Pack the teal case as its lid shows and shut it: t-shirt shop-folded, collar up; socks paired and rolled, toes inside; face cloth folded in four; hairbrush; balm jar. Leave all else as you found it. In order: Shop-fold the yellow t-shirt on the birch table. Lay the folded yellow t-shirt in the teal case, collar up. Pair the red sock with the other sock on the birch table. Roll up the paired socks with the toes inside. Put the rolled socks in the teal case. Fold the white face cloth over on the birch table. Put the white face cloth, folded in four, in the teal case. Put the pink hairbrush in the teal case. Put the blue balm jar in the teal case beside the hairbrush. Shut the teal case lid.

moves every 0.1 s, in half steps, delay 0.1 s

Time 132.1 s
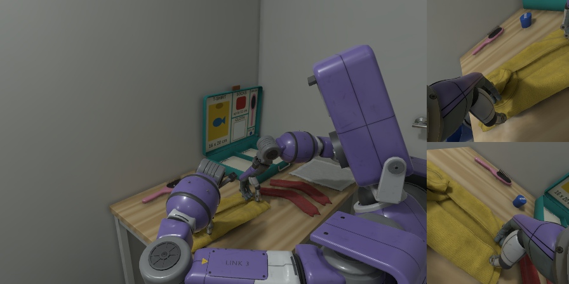C518 R536632480517597483432524569031t515524624i521570625m504570625r488571622e620585482 L492630431516597482564476427030t514476625i521431625m504430625r487430622e477592350

R511484487501500503500 L515494483502500501500
R510478489503500504500 L513488487503500504500
R509474491 L511480487503500504500
R506472492502500501500 L508476488504500502500
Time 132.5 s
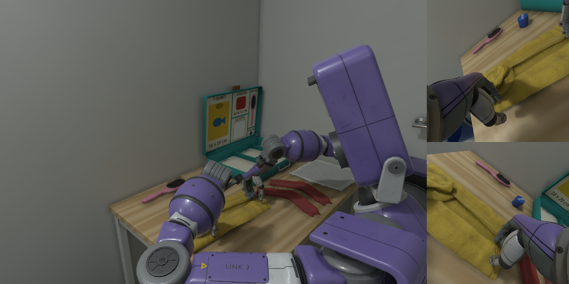C518 R539629478515598485432521570031t515524624i521570625m504570625r488571622e623583483 L495628428514598484564478427030t514476625i521431625m504430625r487430622e477591348

R505470494503500504500e507482499 L507472490504500502500
R504466496e507480499 L508468493503500504500
R504464497502500501500e501480498 L507466495
R502466496502500501500 L504468496502500501500
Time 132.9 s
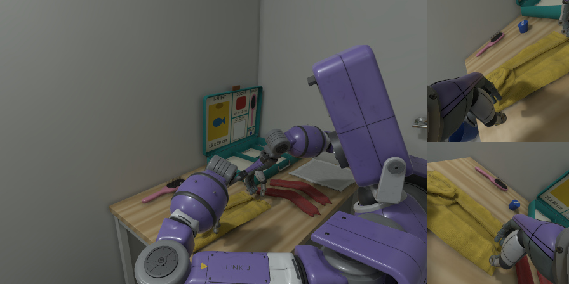C518 R540623477513598487431518570031t515524624i521570625m504570625r488571622e624580482 L496623426512598486565481426030t514476625i521431625m504430625r487430622e477590347

R501478498 L501480498502500501500
L500492500
hold
hold
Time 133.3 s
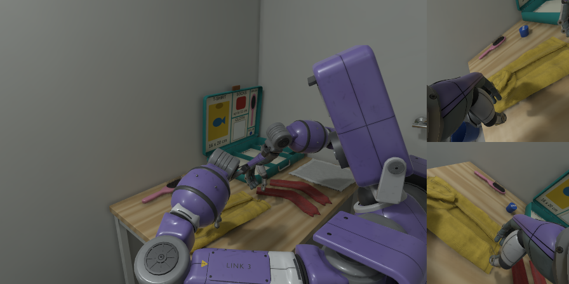C518 R540618477512598488431518570031t515524624i521570625m504570625r488571622e624578482 L497618425512598487565482426030t514476625i521431625m504430625r487430622e477588347

B501500500
B510500500
B524500500
B537500500
B541500500
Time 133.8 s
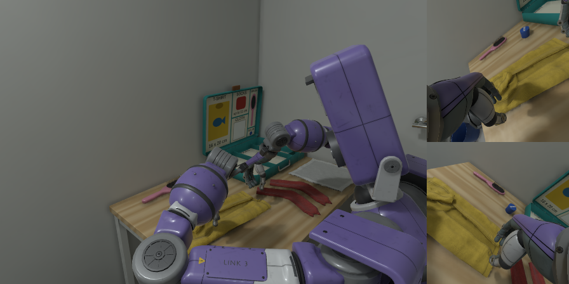C518 R536618481512598488431517570031t515524624i521570625m504570625r488571622e618578489 L493618430511599487565483426030t514476625i521431625m504430625r487430622e471588354

B533500500
B516500500
hold
hold
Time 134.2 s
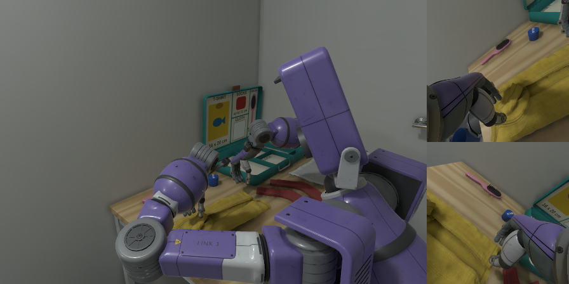C518 R527619490513598487431518570031t515524624i521570625m504570625r488571622e612578496 L484619439512598487565482426030t514476625i521431625m504430625r487430622e465588361

hold
hold
hold
hold
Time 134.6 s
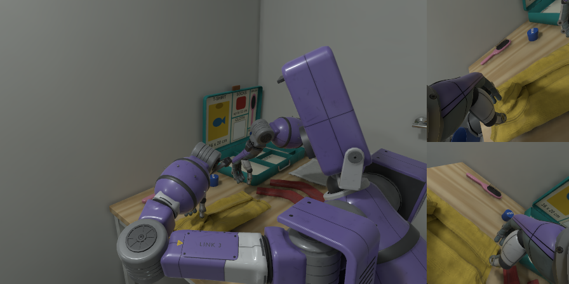C518 R528618490512598487431518570031t515524624i521570625m504570625r488571622e612578495 L485618439512598487565482426030t514476625i521431625m504430625r487430622e465588360

R508500497501492503500 L502498510502508501500
R518500496501486503500 L504498520502516501500t501501500i500499500r500499500
R522498496501482503500 L506496523504518502500
R521498495501482503500m500501500r500501500 L506496523504518500500m500499500
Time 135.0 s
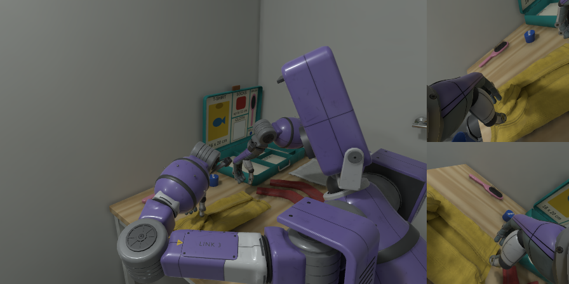C518 R530618489512599489427516567031t515524624i521570625m504570625r488571622e615579495 L486618441511599487561483422031t515476625i521430625m504430625r487430622e466588361

R519498494502482505500 L504498522504520500500
R521498495502480505500t500499500i500501500 L506498523504522502500t500501500
R522500496501480503500 L510498525504522502500
R521500495501480503500 L511498528504522500500i500499500r500499500
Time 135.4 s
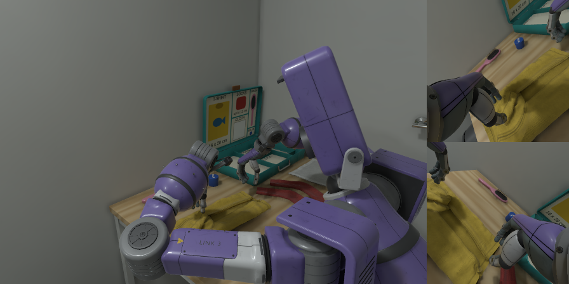C518 R535618488510599492417513554033t515523624i521571625m504571625r488572622e624581495 L487617446508599489547486413032t515477625i521430625m504429625r487429622e466589365

R520500492502478505500 L511498528504522500500
R521498493502478505500t501499500m500501500r500501500 L511498528505524503500t500501500m500499500
R521500493502476505500 L513498531505524503500
R520500492502476505500t500499500i500501500 L513498531506526501500
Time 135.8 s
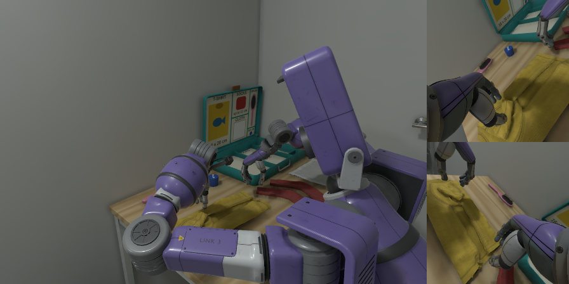C518 R539617486508600495409509540034t515522624i521571625m504571625r488572622e631583494 L490617453505599491531490405034t515478625i521429626m504429625r487428622e467590368

R520500492502476505500 L516498530506526501500
R520498492502474505500t500499500m500501500 L518498531506528501500t500501500i500499500r500499500
R517500493502472505500 L521498533506528501500e506500523
R517500493502472505500t500499500i500501500r500501500 L523500534505530503500m500499500e507500526
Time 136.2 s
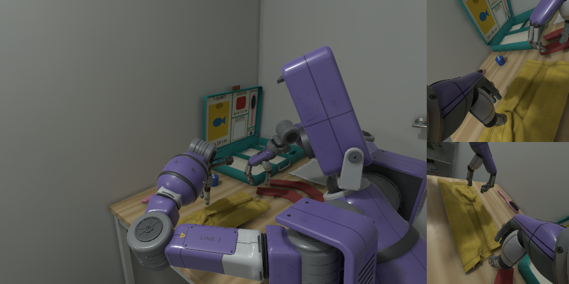C518 R543617485504600498403505522036t515522624i521572625m504572625r488572622e638584492 L493616460503600494511494401035t515478625i521428626m504428626r487427622e468591373

R515500492502472505500 L524500532505530503500e507502526
R513500491502472505500t500499500 L527502531506530501500t500501500i500499500r500499500
R511500492500472504500 L527500531506530501500
R509502491500472504500 L531500531506530501500
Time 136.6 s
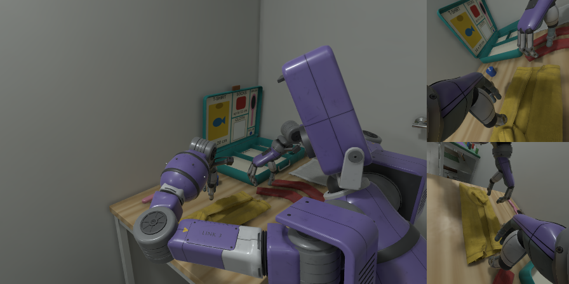C518 R546617483501600500400501501037t515521624i521573625m504573625r488573622e643585491 L499616467500600498489498401037t515479625i521427626m504427626r487427622e469592379

R506502492498472504500 L532500530504530500500
R504504493498472504500m500501500 L532502530503530499500m500499500
R504504493498472504500 L534504530503530499500
R504506493498472504500 L534506530503528499500
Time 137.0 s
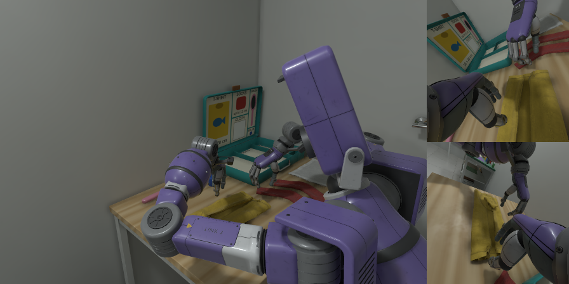C518 R547618481498600499402497480037t515521624i521573625m504573625r488573622e644587490 L506617473500600501466501406037t515479625i521427626m504427626r487426622e473593386

R502508492498474504500e497500501 L533508528503526499500
R502510492498474504500t500499500i500501500r500501500 L535512529504526497500t500501500
R502508492499476502500 L532514530503526499500
R500510491499478502500 L531512527503524499500
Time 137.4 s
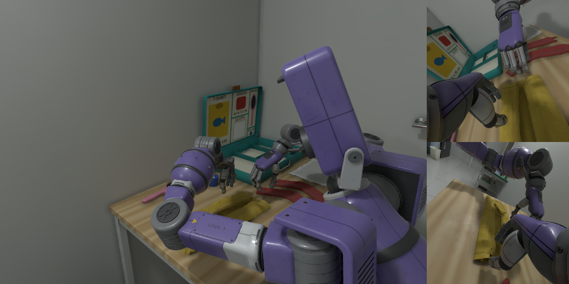C518 R548620479495600498407495463038t515520624i521573625m504574625r488574622e644587491 L512618479501600502450503413038t515479625i521427626m504426626r487426622e476595392

R499512493499478502500 L531514527501524498500i500499500e521502533
R499512493498478504500 L529514526501522498500r500499500
R497512492498480504500 L528516525503522499500
R499514493499480502500 L527518522503520499500
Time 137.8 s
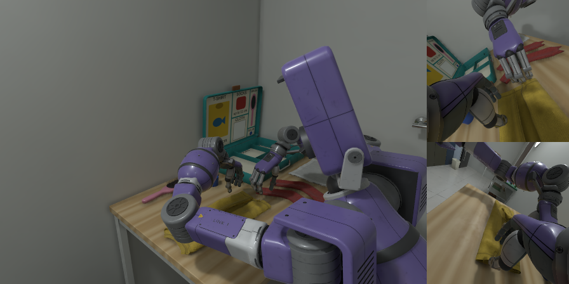C518 R548622478494600496415493448039t515520624i521574625m504574625r488574622e642589491 L519621485503600503435504424039t515480625i521426626m504426626r487426622e481596399

R499516493499482502500 L525520522503516499500
R497518492499486502500 L525524522500510500500
R496528491498490504500 L524532519500506500500
R494538490498492504500 L522536518500506500500
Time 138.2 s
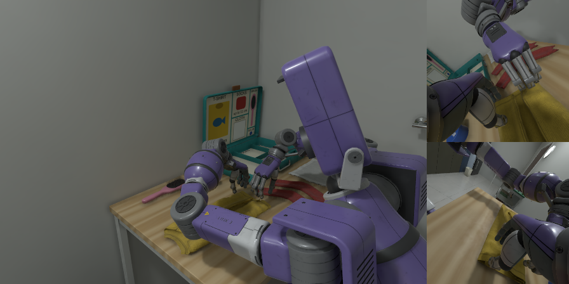C518 R547626476493600494423491437039t515520624i521574625m504574625r488574622e639592492 L526626490504600503426505433039t515480625i521426626m504426626r487425622e487600406

R496528494 L514524512
R499510497500498500500
hold
R500500500
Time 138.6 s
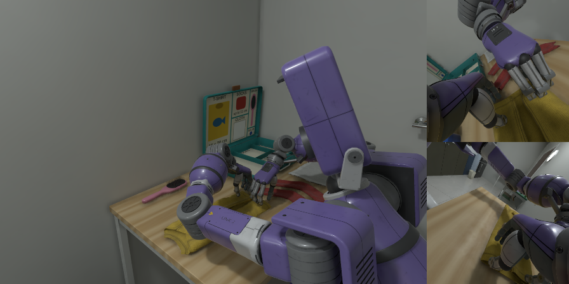C518 R546631475492599493425489434039t515520624i521574625m504574625r488574622e639594492 L528631492504600503425505434039t515480625i521426626m504426626r487425622e488601408

hold
R499506502 L500504500
R499510502 L498510499
R498514499 L498514499
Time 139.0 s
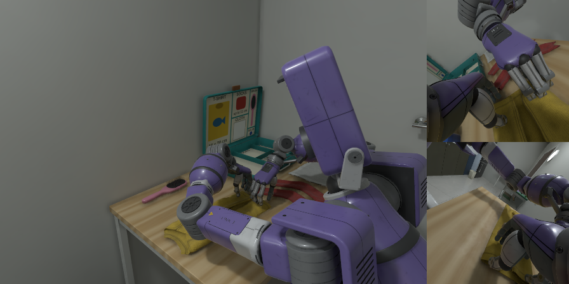C518 R546632475492599493425490434039t515520624i521574625m504574625r488574622e639594492 L528632492504600503425505434039t515480625i521426626m504426626r487425622e488602407

R498518499 L498516499
R500518500 L498516499
R500516500 L498516499
R500514500 L498514499
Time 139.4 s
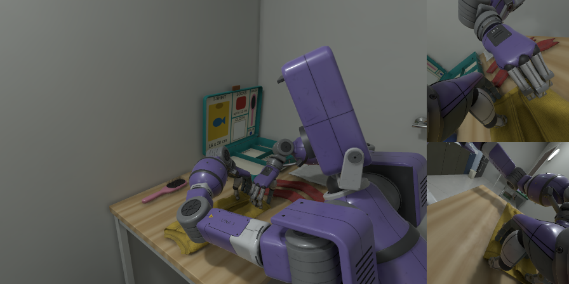C518 R546635475492599493425490434039t515520624i521574625m504574625r488574622e639595492 L528635492504600503425505434039t515480625i521426626m504426626r487425622e488604407

R498512499 L498512499
R500508500
hold
hold
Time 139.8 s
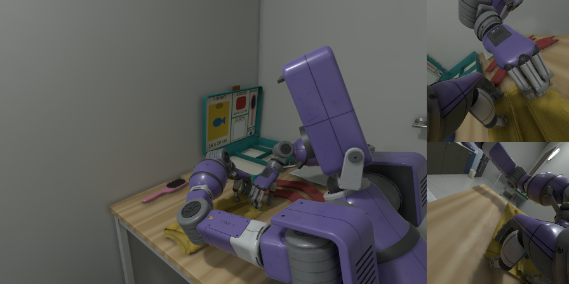C518 R546636475492599494425490434039t515520624i521574625m504574625r488574622e639596492 L528636491504600503425505434039t514480624i521426626m504426626r487425622e488604407

Lt501501500
Rt500502500i500498500m500498500r500498499 Lt501499500i500501500m500501500r500503500
R498504499t501508499i500496499r500494499 L498504499t501494499i499504499m500502499r500507500
R496504498t502518497i500491499m500495499 L495504497t501486498i499508499m500504499
R495504497t503529491i499484496m500491497r500496500e495494502 L495504497t502475493i499514497m500507498
R496502498t503531488i499482495m500489497r500496500 L495504497t504467487i500519494m500511497r500503500
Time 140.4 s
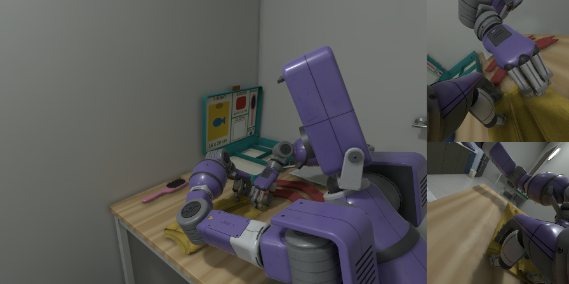C518 R546637474492599494425490434027t516528623i521569624m504571625r488569621e639596492 L527636491504600503425505434030t515474624i521430625m504428625r487431622e488604406

R496500498t502521491i500486496m500490498r500495500 L496502496t503474489i500516495m500511497r500504500
R497500496t501511496m500493499r500495500 L496500496t502485494i500511497m500508499r500505500
R497500496m501495499r500495500 L496500498t501488495r500505500
R497500496t501508497i499489497m501495500r500495500 L496502498t501487494i499514496m500505499r500505500
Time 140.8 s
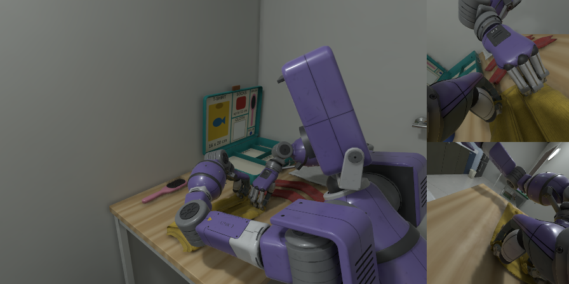C518 R545637474492599493425490434000t517547618i521560623m504560623r488564621e638595492 L526637490504600503425505434000t517453618i521439623m504439623r487436622e487605405

R496500498t500507498r500496500 L496502496t501489495i499513496m500505499r500504500
R496500498t501511496i499487496m500495499r500497500 L496502496t501487494i499514495m500506498r500504500
R496502498t501513494i499486495m500494498r500497500 L496502496t501486494i500515495
R497502496t502516492i499484494m500493498r500497500 L495502497t502483492i500517494m501507498r500502500
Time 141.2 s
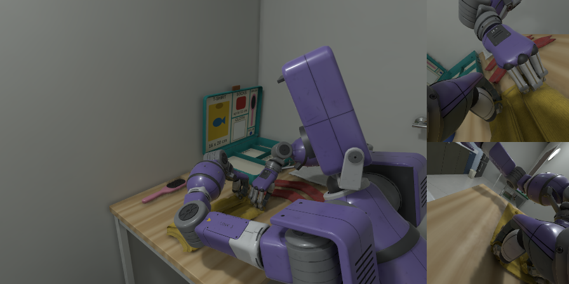C518 R544637473492599493425490434000t517546619i521560624m505558623r488559621e638595492 L525636490504600503425505434000t517454619i520440624m504441623r487441622e487605405

R497502496t502520489i499481492m500493497 L495502497t502480490i499519493
R496502498t503521489m500493497r500498500 L496502496t502479489i498520492m501508497r500502500
Li499520492m500508497
Rt502519491i499481493 Lt502481490i501519492r500502500
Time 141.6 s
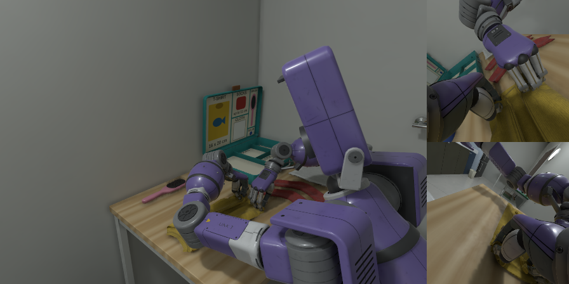C518 R544637473492599493425490434000t517547620i521560625m504556623r488556621e637595492 L525636489504600503425505434000t516453620i519440625m504442624r487444622e486605404

Rt502520489i499480492m501493497r500499500 Lt503479489i500520492
Rt503522488i500479491m501492497r500498500 Lt502477488i498521491m501509496
Rt503523487i500478491 Li499522491r500501500
R500502500m500491497
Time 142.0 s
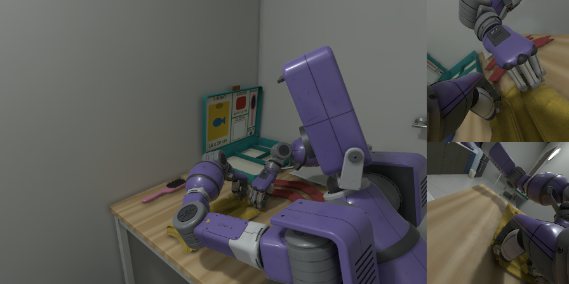C518 R544637473492599493425489434000t517547620i524558625m505556624r488554622e637595492 L525636489504600503425505434000t516453620i517439625m504443624r487446622e486605404

Rr500499500 Lt503477487i502523491r500501500
Rt504524487r500499500 Lm500509496r500501500
R500502500i500478490m501491496r500499500 Lt502476486i500524490
Rr500499500 Lr500501500
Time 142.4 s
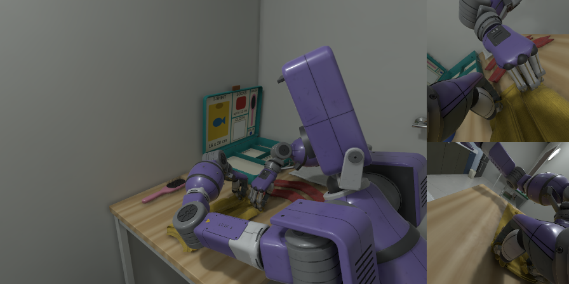C518 R544637473492599493425489434000t515547620i519559625m504555624r488553622e637595492 L524636489504600503425505434000t517453620i519439625m504444624r487447622e486605404

Lm501509496
Rt503524486i494481491m501490496r500498500
Ri493482492
R500500500 L497502501
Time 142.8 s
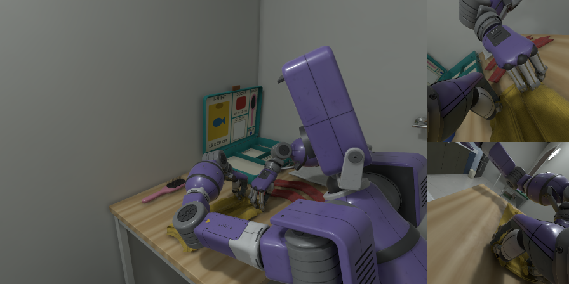C518 R544637473492599494425489434000t517547620i528555624m504555624r487552622e637595492 L525636489504600503425505434000t516453620i516440625m504445624r487447622e486605404

R498492499t502525486 L497494501
R498482499501500498500 L499484502e496484500
R497476496502500496500 L500476500
R496472496502500496500i491483492m500489495r500499500 L498470499
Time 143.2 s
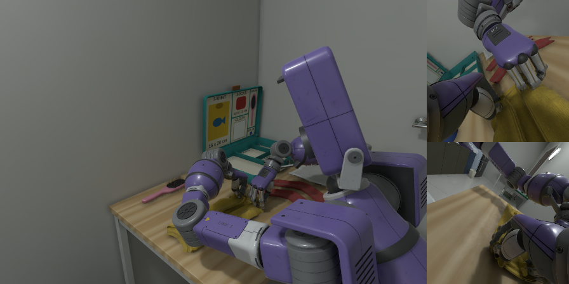C518 R543634472493600494425491434000t517547621i528554625m505555625r487551622e636594493 L524633489504600503425505434000t517453620i516440625m504445624r487447622e485602404

R494468495502500496500 L496468498
R494466495504500496500t504525486i495480491 L496466498
R492466494504500496500i500478490 L493466496503500499500
R489468490504500496500 L492468494504500497500
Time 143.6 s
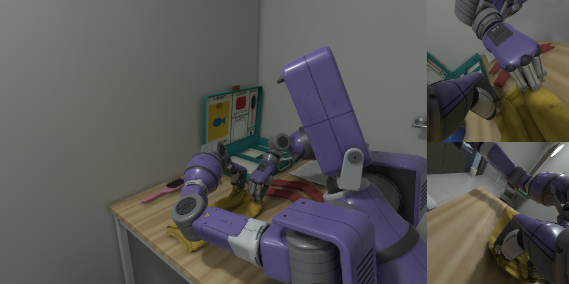C518 R542626471496600497425495434000t512548620i519557625m503557626r487550622e632591494 L523626488504600504425506434000t517453620i516440625m504445624r487447622e485599404

R487470489504500496500i501477490m502487494 L488470492
R487472489503500495500r500499500 L488474492501500498500
R487476489502500496500t506526485e480480504 L488476492501500498500
R491482491504500497500i499477489m502486493 L488482492501500498500
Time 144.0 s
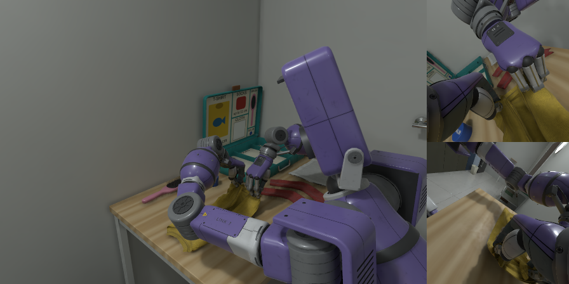C518 R540621469499600499425499434000t513548621i520557626m503557626r487550622e628589495 L521621487506600505425508434000t517453620i516440625m504445624r487447622e483598403

R495488493 L494488495
hold
R500500500
hold
hold
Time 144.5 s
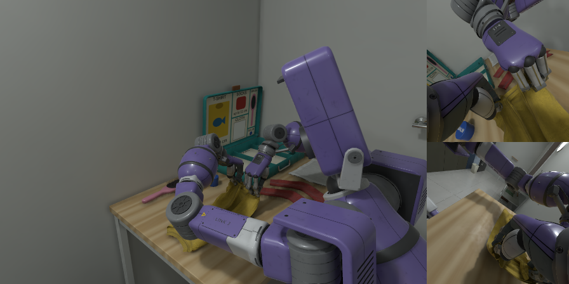C518 R539619468500600500425500434000t515548621i523556626m504556626r487549622e626587495 L520619486506600506425508434000t517453620i516440625m504445624r487447622e482597402

hold
R492488494501500498500 L492488494502500496500
R483476485503500495500 L484476487504500496500
R477472479505500494500 L478472482504500496500
R477472479504500496500 L478472482504500496500
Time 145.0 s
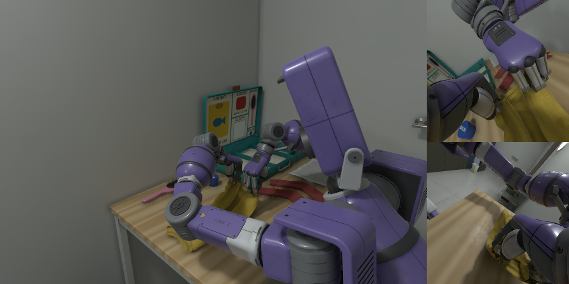C518 R537616467502600501425502434000t515548621i523556626m504556626r487549622e623585495 L519616485508599507425511435000t517453620i516440625m504445624r487447622e481597401

R476474481504500496500 L478474482504500496500
R475474478505500494500 L474474480504500496500
R474478476505500494500 L471478477503500495500
R471480474505500494500 L470480476504500493500e483496471
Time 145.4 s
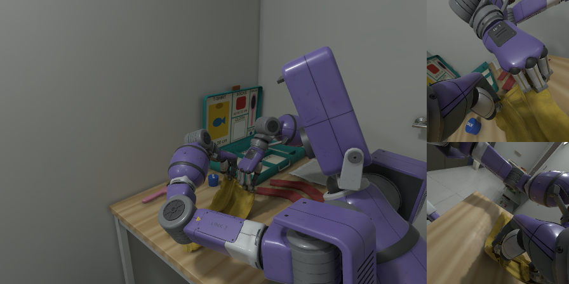C518 R532611463506600505425508434000t515548621i523556626m504556626r487549622e614581495 L514610481511599510426515435000t517453620i516440625m504445624r487447622e478596396

R467484472507500495500 L468486475505500494500
R463486470507500495500 L466488474508500493500
R461488467505500494500e443472485 L462490470509500491500
R459490466506500492500e442468482 L459490466507500490500
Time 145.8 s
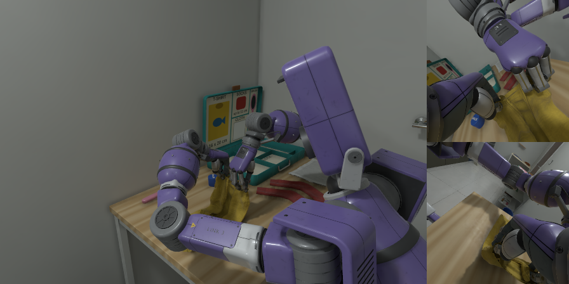C518 R525607457510599510426514435000t515548621i523556626m504556626r487549622e603576494 L507607476516598515427522436000t517453620i516440625m504445624r487447622e474596389

R458492463508500493500 L457490465507500490500
R454494461507500495500 L455494464507500490500
R454498461505500494500 L454498463509500491500
R455500464506500492500 L455504464509500491500
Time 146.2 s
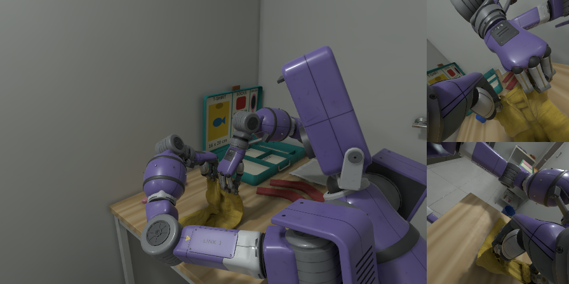C518 R514605448517597515427522436000t515548621i523556626m504556626r487549622e586569488 L496605467524595521429532438000t517453620i516440625m504445624r487447622e470601379

R455508464508500493500 L455510464510500489500
R456514462507500495500 L455516464510500489500
R458520463505500494500t505526485e447492462 L457520465507500490500e496518460
R459524466505500494500 L460524469507500490500e496516462
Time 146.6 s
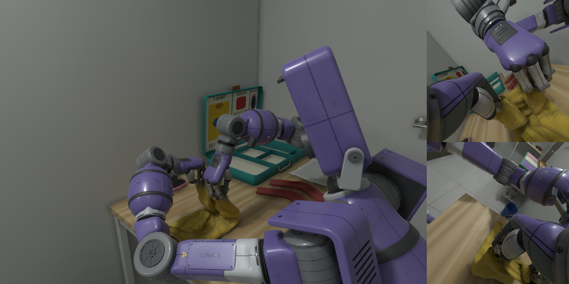C518 R505607441522596520428530437000t515548621i523556626m504556626r487549622e573567480 L487607460531591528432542440000t517453620i516440625m504445624r487447622e469606370

R462524470507500495500 L463526470507500490500
R465526471507500495500 L466526474507500490500
R469526473504500496500 L470526476508500493500
R472526475504500497500 L473528478508500493500
